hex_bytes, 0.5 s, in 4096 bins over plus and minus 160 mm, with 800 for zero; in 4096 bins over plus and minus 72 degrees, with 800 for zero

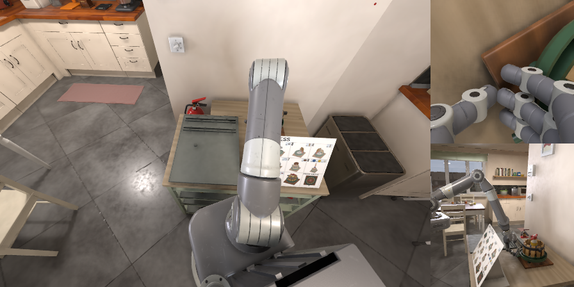R 300 871 703, 22 92 33, 49 -40 77, 0, tips 0 -17 176, 30 7 176, 0 3 175, -30 7 176. Base. Camera 908, 0 81 58, 100 0 0

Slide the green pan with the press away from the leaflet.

7FB9368827EF806800BF880080080080083480480086C7FB8008318068038007FD
